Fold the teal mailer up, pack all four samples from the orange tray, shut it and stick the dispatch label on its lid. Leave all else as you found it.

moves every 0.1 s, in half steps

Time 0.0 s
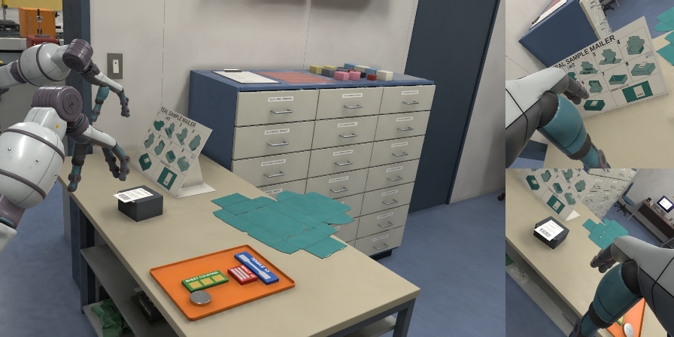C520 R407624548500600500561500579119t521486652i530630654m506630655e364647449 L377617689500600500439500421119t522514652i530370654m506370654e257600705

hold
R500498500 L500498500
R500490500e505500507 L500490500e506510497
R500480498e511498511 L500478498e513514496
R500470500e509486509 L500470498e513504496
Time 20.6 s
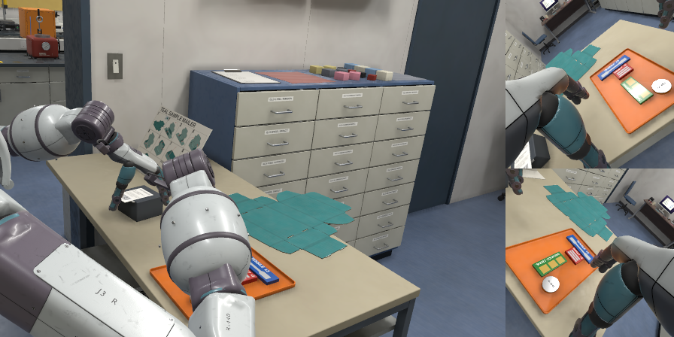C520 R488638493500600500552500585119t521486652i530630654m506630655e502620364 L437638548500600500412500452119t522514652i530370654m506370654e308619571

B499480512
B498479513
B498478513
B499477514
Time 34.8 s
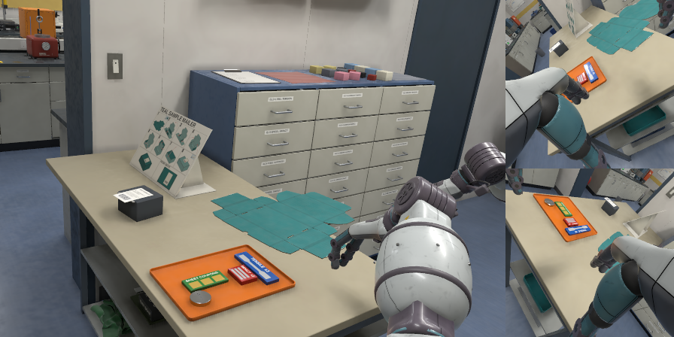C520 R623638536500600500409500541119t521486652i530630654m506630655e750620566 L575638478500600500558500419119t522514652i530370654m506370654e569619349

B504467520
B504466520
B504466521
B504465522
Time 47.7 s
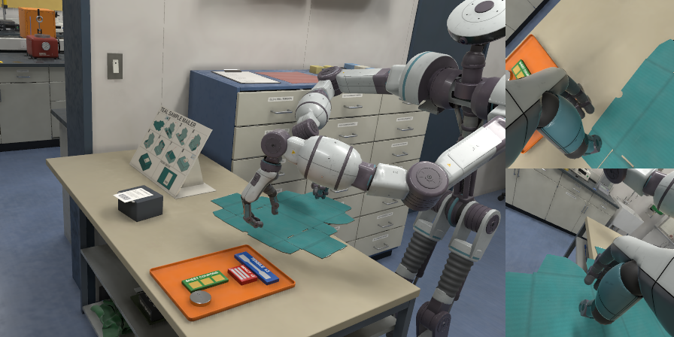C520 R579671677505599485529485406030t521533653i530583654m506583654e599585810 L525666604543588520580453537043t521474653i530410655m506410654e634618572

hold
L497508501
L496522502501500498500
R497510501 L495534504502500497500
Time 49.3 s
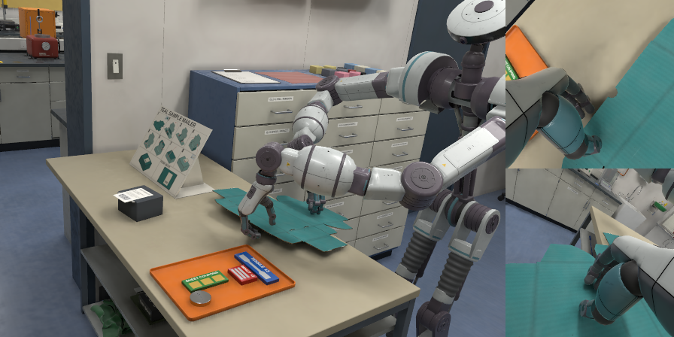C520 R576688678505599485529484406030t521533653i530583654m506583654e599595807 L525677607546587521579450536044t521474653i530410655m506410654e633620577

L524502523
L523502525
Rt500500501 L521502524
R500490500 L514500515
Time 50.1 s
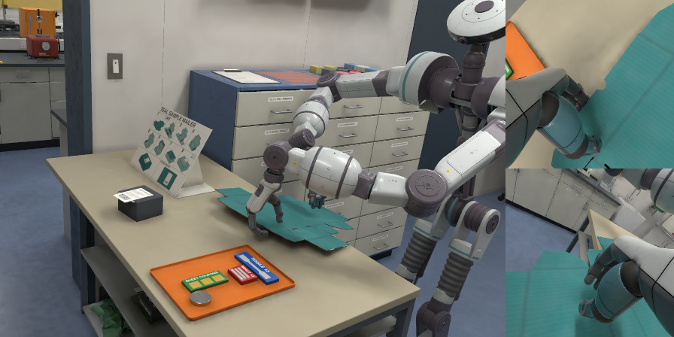C520 R576682678504599485529485406030t521533654i530583654m506583654e599591808 L531677613546587521579450536044t521474653i530410655m506410654e636625575

R489468496500502500500
R470478487503506499500
R444484477506512501500
R420490467509518501500e473534468
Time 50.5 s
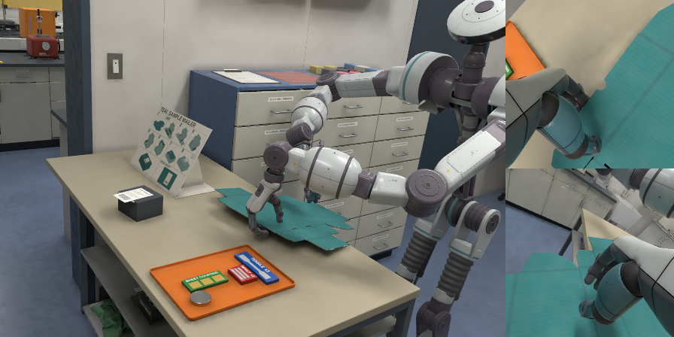C520 R570675675503599487524487404030t521532653i530583654m506583654e597592807 L531677613546586521579450536044t521474653i530410655m506410654e636625575

R402492461509522501500
R394494459511524502500
R393496458511526502500
R396496460510524503500
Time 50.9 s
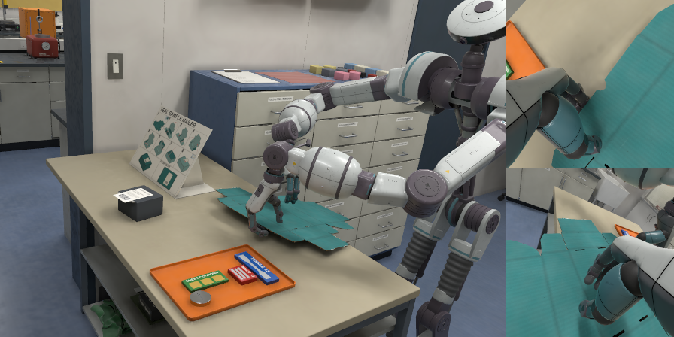C520 R548674667502600494507494400030t521532653i530583654m506583654e590602796 L531677613546586521579450536044t521474653i530410655m506410654e636625575

R406496463510522503500
R424500472507518504500
R448506481505512503500
R473518491502506504500
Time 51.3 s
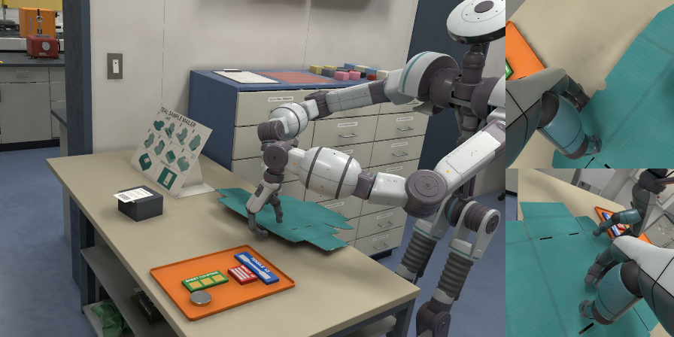C520 R531674660501600499495499400031t521532653i530583654m506583654e584609785 L531678613546586521579450536044t521474653i530410655m506410654e636625575

R492536498e498508492
R502542501
R500536500
R500530500
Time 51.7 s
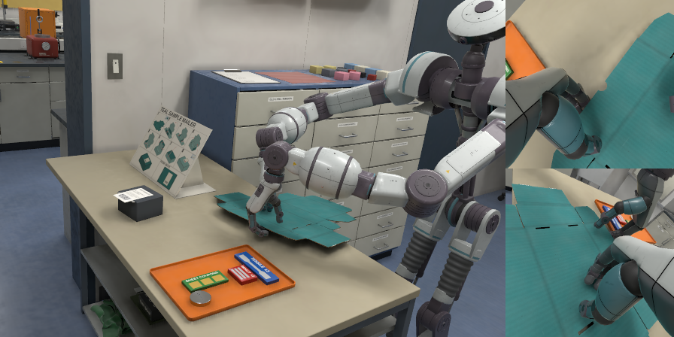C520 R530681660500600500494500400030t521532653i530583654m506583654e584611783 L531678613546586521579450536045t521474653i530409655m506410654e636625575

R501528503
R501522503i500500501m500501501 Li500502500
R501518503503500499500m500502501 Li500504499
hold
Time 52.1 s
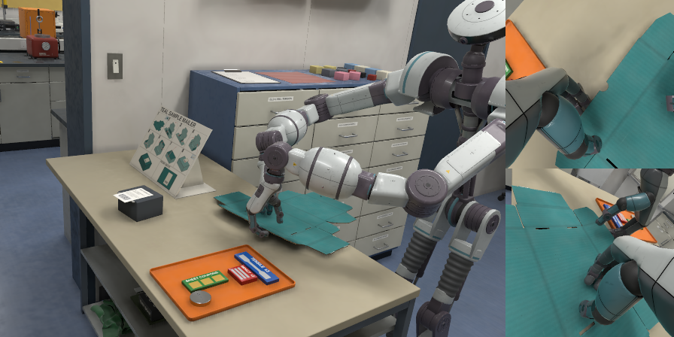C520 R530683659499600499494499400030t521532653i530583654m506582654e584612783 L531678613546586521578449536046t521474653i530407655m506410654e636625576

Rm500502501 Li500505499
Rm500502501 Li500505499
L505492507497500505500
L521484519495498513500i500505499
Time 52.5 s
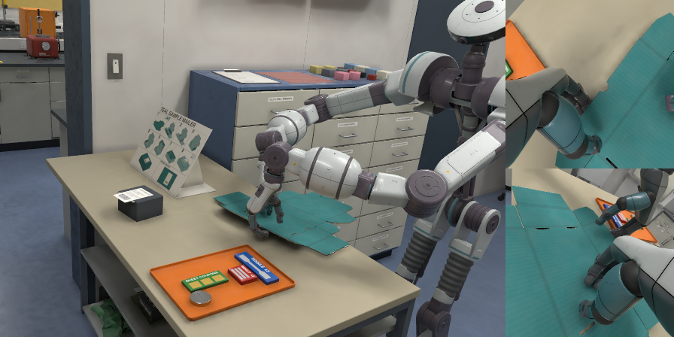C520 R530684659500600499493499400030t521533653i530583655m506583654e584612783 L531678613545587520579451536045t521474653i530408654m506410654e637625575

Ri500501500 L536476530491496523500
L543466537485498533500i501506500e551530456
Ri500503501 L548466544483500537500
Ri500504501m500503501 L550478550485502533500
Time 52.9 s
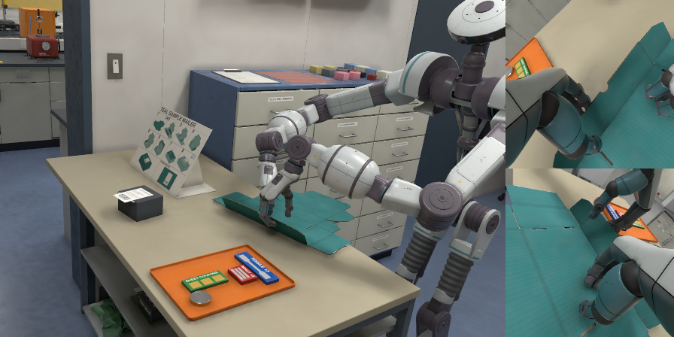C520 R530684660500600499494499400029t521532653i530580654m506582654e584612783 L539672620524596512587473542045t521474653i530408655m506410654e647632567

Ri500505501 L550498550487502527500i500507499
Ri499506501 L543510546490502522500
L539520541492500518500i500505499
L537528540493500517500e528526500
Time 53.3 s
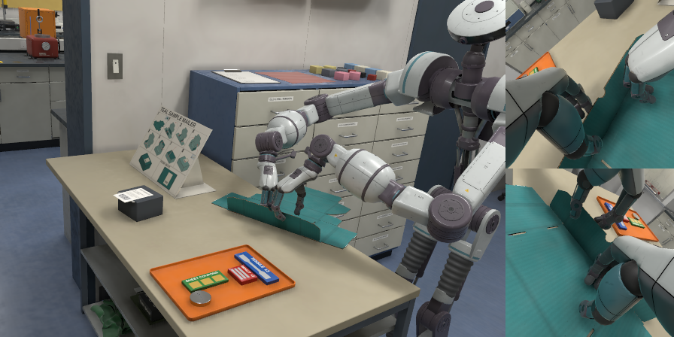C520 R530684660500600500494500400031t521532653i529583654m506584655e584612783 L548673629506600503590493543043t521474653i530412655m506410654e655639566

Ri500504501 L525524529496502511500
Rt500502500i501500500m500499500 L504512509i500502499
Rt501506499i500497499m500497499 L479498492503500495500
Rt501508499i500495499m500496499 L458486477506500485500
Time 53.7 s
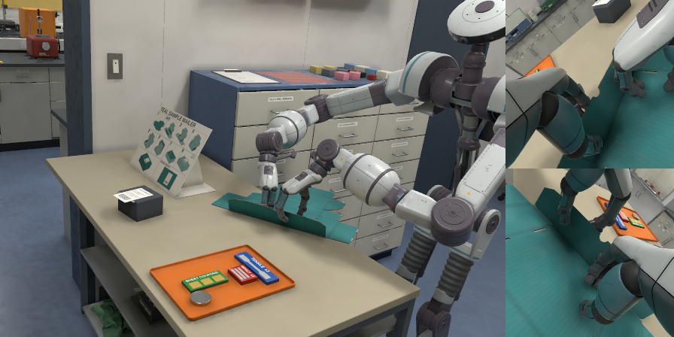C520 R530684660500600500494500400029t521534653i530583654m506584654e584613783 L549675632502600502590497543043t521474653i530413654m506410654e657640566

L445482470508500479500i501500500
L444488469511500477500i501499500
Rt499500500i500499500 L446500473512500475500e455464518
Rt499498500i500501500m500501500 L450508475511500477500i500498501
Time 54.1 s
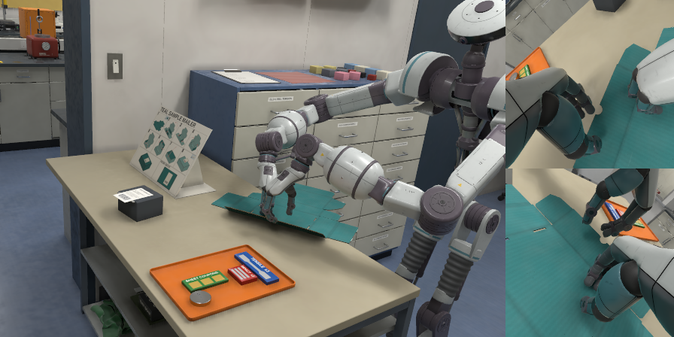C520 R530685660500600500494500400020t522540652i530580654m506581654e584613783 L538673626520598509588478542043t521474653i531412654m506410654e647633569

Rt500497501 L456514476510500478500i499498501
Rt500496501i500502501 L463520481509500480500
Rm500501501 L473514487507500488500
L487506495
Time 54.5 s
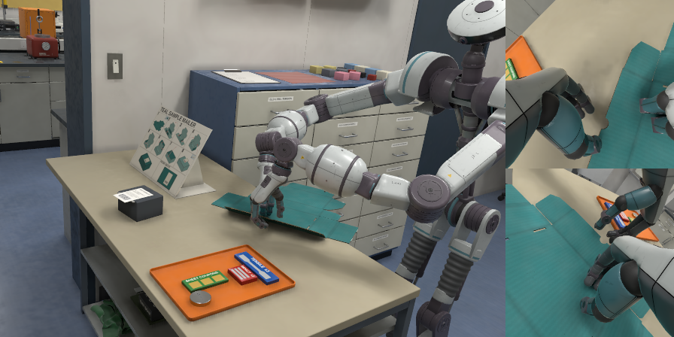C520 R530685660500600500494500400023t522538652i530580654m506582654e584612783 L531676622534593516584462540044t521474653i530410655m506410654e639628575

Rt500496500
Rm500501500
hold
Rt500499501
